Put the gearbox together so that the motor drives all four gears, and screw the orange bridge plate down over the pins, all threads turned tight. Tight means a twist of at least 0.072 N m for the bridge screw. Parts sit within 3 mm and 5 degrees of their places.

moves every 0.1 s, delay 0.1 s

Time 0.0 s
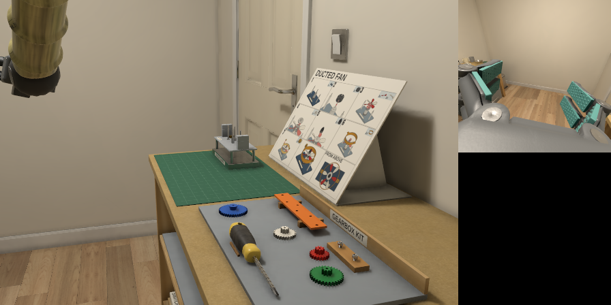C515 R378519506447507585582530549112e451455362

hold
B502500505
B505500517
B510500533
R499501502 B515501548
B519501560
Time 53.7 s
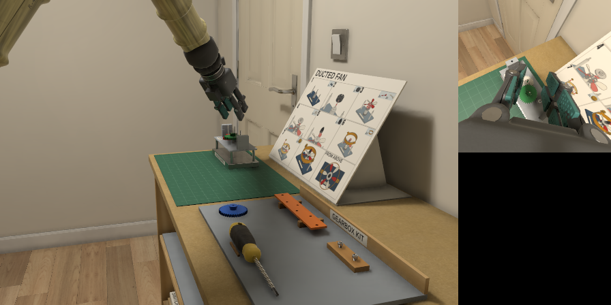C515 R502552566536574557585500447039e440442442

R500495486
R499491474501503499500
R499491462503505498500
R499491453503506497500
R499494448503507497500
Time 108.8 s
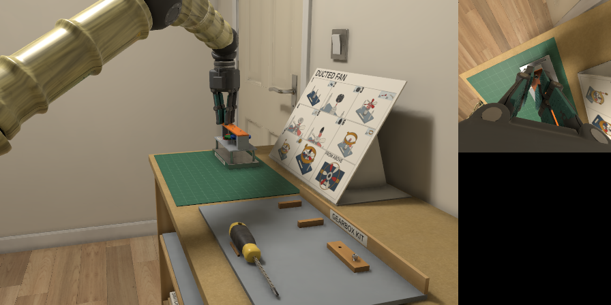C515 R495561586501600499590499456010e461482472

hold
R500500500500502500500
R499500500500515500500
R498500501500531500500
R497500502500544500500
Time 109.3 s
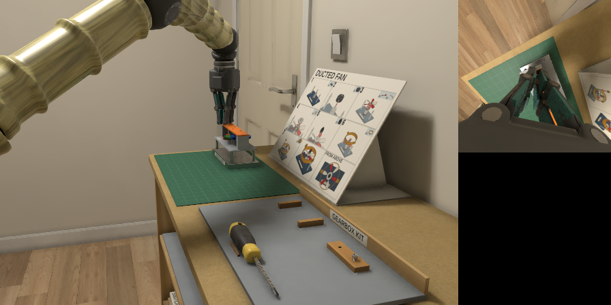C515 R495561586500600500586500449007e460481472

R497500503500552500500
R497500504500556500500
R498500505500557500500
R499500505500557501500
R500500504500556500500
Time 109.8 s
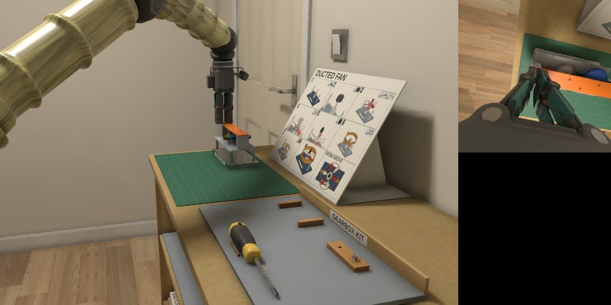C515 R494561587500600499508499400007e452478478

R501500504500556500500
R502500504500557500500
R503500503500557500500
R504500502500557500500
R504500502500556500500
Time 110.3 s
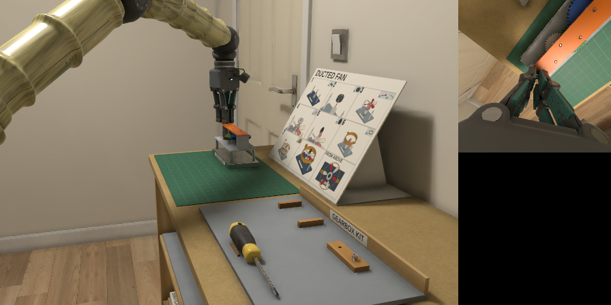C515 R495561590499600500417499444007e443478484

R504500501500556500500
R504500500499557500500
R504500499499557500500
R504500498500557500500
R503500497500556500500
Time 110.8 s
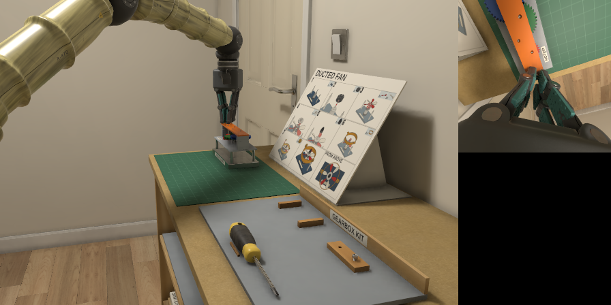C515 R498561590499600500411499545007e436479489

R503500496500556500500
R502500496499556500500
R501500496499557500500
R500500495499557499500
R499500496499556499500
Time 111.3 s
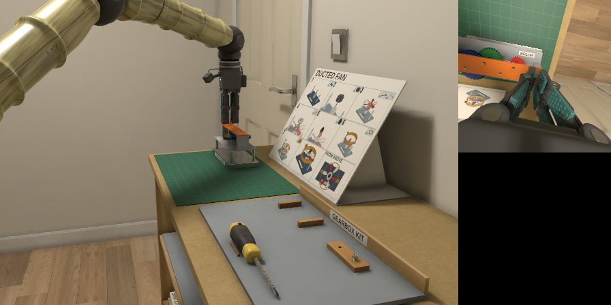C515 R499561588499600501496499600007e428479493

R498500496500556500500
R497500496500557500500
R497500497500557500500
R496500498499556500500
R496500498499556500500e480509512
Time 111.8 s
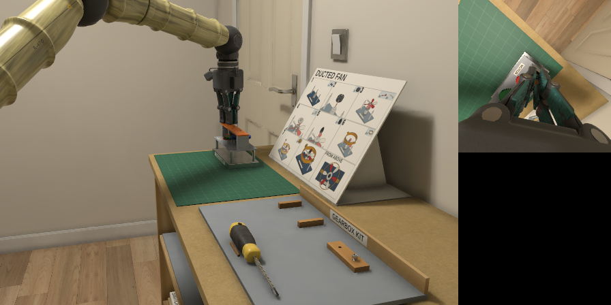C515 R498561586500600501585499552007e419480497

R496500499500556500500
R496500500500554500500
R497500500499544500500
R498500500499531500500
R499500500500517500500
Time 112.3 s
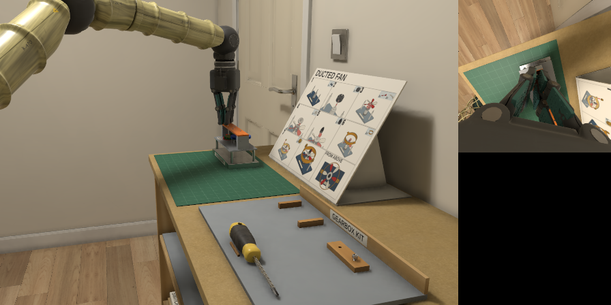C515 R495561586500600500591500459007e410484502

hold
hold
R500500499500500500510
R500500499500500500507
hold
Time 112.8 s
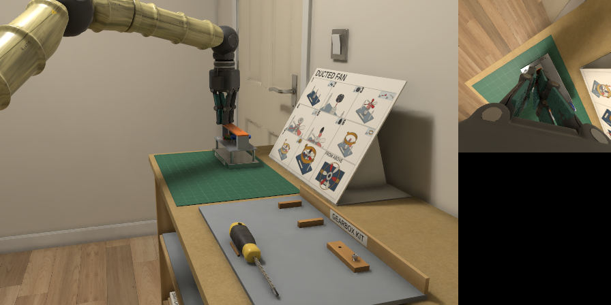C515 R495561586500600500584500446007e409485503

hold
R500500500500498500500
R501500500500486499500
R502499499500471499500
R503499499500457500500
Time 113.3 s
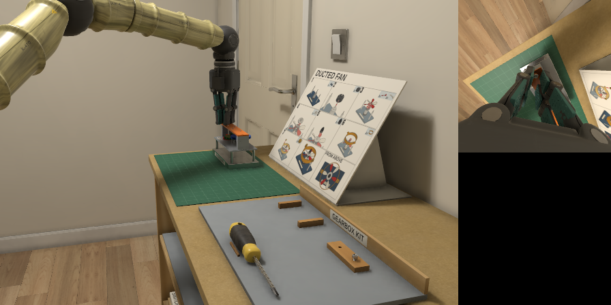C515 R495561585501600500588499453014e410484502

R504499500500448500500
R505498500500445500500
R504498501500444500500e515495492
R504499502500444500500
R503500503500444500500
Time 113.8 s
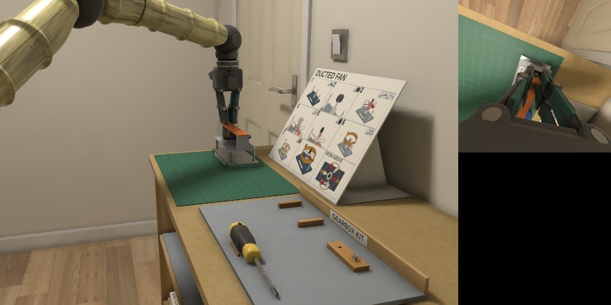C515 R498560585501600500590499543014e417480498

R503499504500443500500
R502499504500443500500
R500500505500444500500
R499500505500444500500
R499500504500444500500
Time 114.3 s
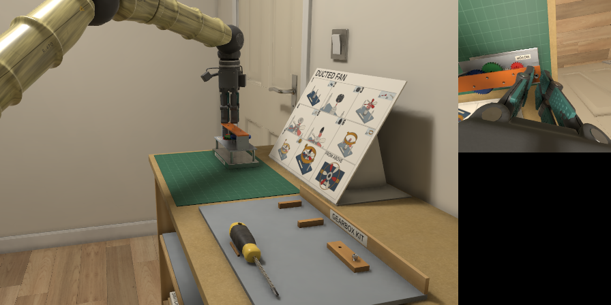C515 R499561588500600500507500600014e427479493

R498499504501444500500
R497499504501443500500
R496499503500443500500
R496500502500444500500
R495500502500444500500
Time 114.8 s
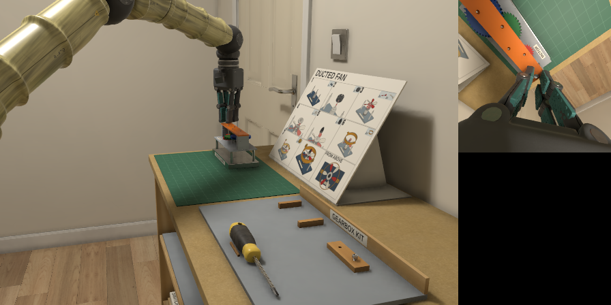C515 R498560590499600500417499555014e436479489

R495500500500444500500
R495500499500443500500
R495500498500443500500
R496499498500444500500
R496499497501444500500
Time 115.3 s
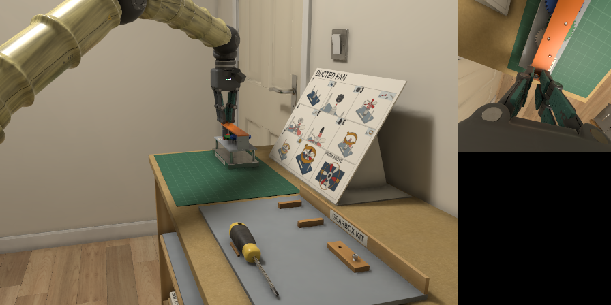C515 R495561590499600499411499454014e443479484

R497500496500444500500
R498500495500444500500
R499500496500444500500
R500500496500444500500
R501500495500443500500
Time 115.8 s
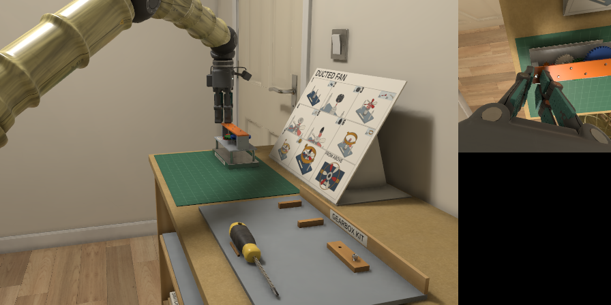C515 R494561588500600499495499400014e451478478

R501500496500443500500
R502501496500445500500
R502501497500456500500
R502501499500469500500
R501500499500483500500
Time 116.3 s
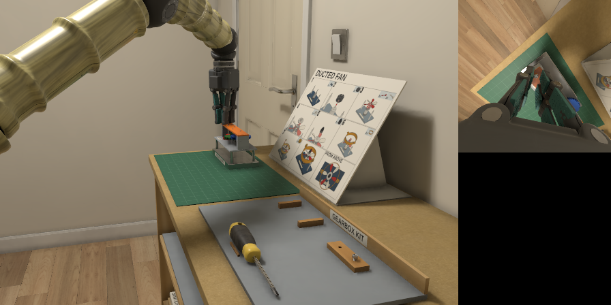C515 R495561586501600499581499441014e460481473

hold
hold
hold
R499500501500500500485
hold
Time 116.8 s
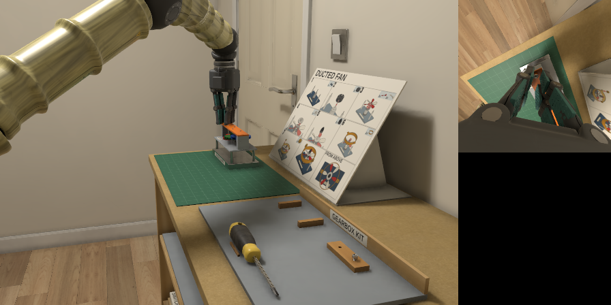C515 R495561585501600500589499454014e461482472

hold
R500499500
R499499500500506500500
R498499501500521500500
R497499502500537500500
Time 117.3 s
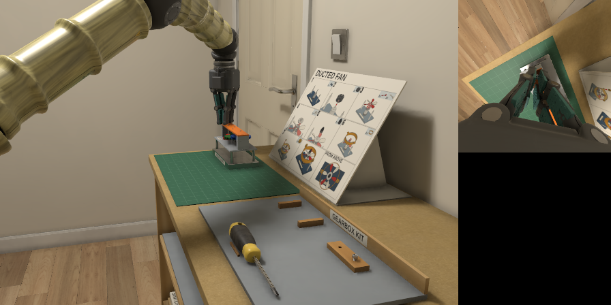C515 R495561586500600499585499447007e461482472

R497499503500548500500
R497499504500554500500
R498500504500556500500
R499500504500557500500
R500500505500557500500
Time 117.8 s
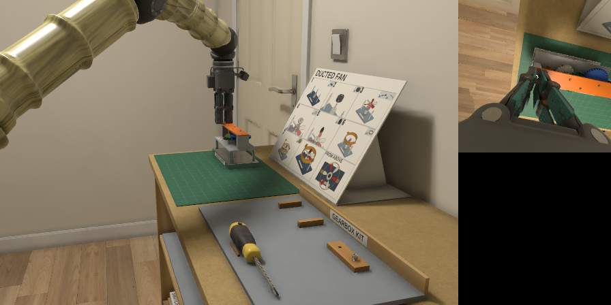C515 R494561587500600499507499400007e453479477

R501500504500557500500
R502500504500556500500
R503500504500556500500
R503500503500557500500
R504500502500557500500
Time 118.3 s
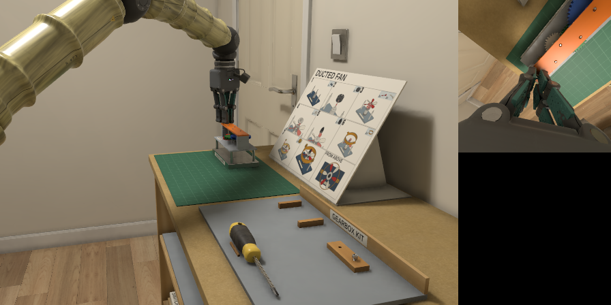C515 R495561590499600500417499445007e445479483

R504500501499556500500
R504500500499556500500
R504500499499557499500
R504500498500557499500
R504500497500557500500
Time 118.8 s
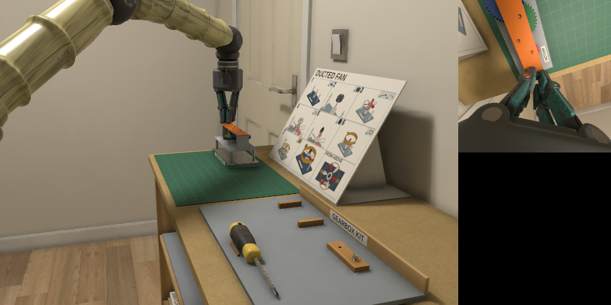C515 R498561590499600501411499546007e437479488

R503500497499556500500
R502500496499556500500
R501500496500557500500
R500500495500557500500
R500500495499556500500
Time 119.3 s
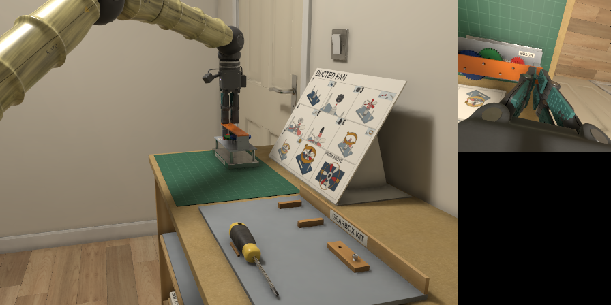C515 R499561588500600501497499600007e429479492

R499500496499556500500
R498500496499557500500e479505511
R497500497500557500500
R496500497500557500500
R496500498500557500500
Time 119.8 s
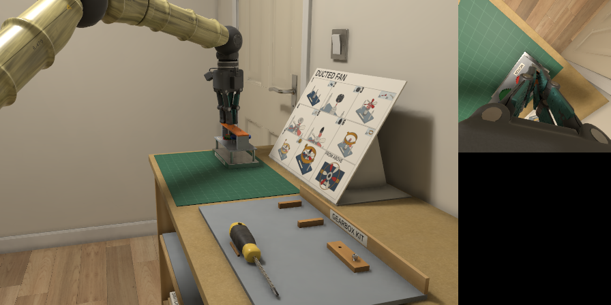C515 R498561586500600501585499552007e419480497

R496500499500556500500
R496500500500555500500
R496500500500551500500
R497500501500539500500
R498500500500525500500
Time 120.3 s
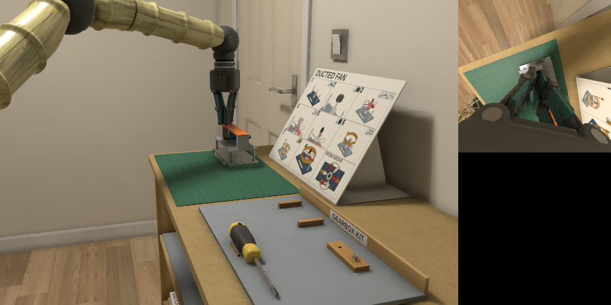C515 R495561586501600500591499458007e411484502

R499500500500512500500
hold
hold
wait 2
R500500499500500500510
R500500499500500500508
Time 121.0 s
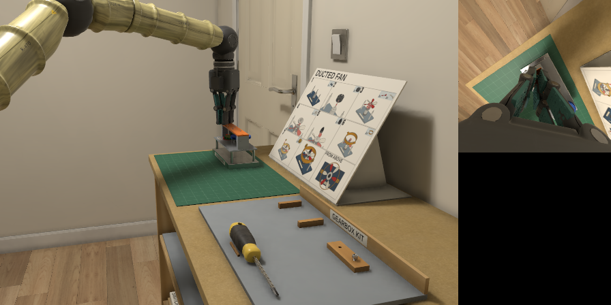C515 R495561586501600500583499444007e409485503

R500500500
hold
R500500500500495500500
R501500499500481500500
R503500499500465500500
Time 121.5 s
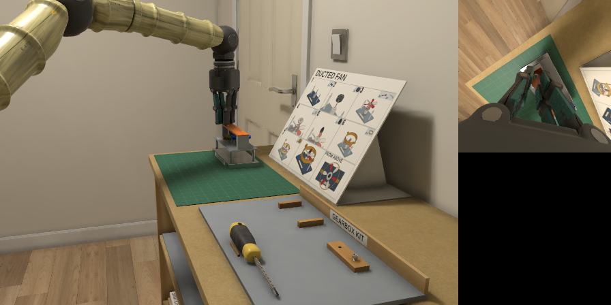C515 R495561586500600500584499446015e409484503

R504499499500453500500e519488487
R504499500500447500500e521487486
R504498501500445500500e520491488
R503498502500444500500
R503499502500444500500
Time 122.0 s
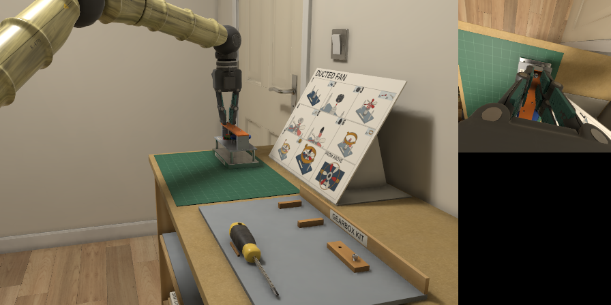C515 R497561585500600500596500528015e418480497

R504499503500444500500
R503499504500445500500
R501500504500445500500
R500500504501444500500
R500499504501444500500
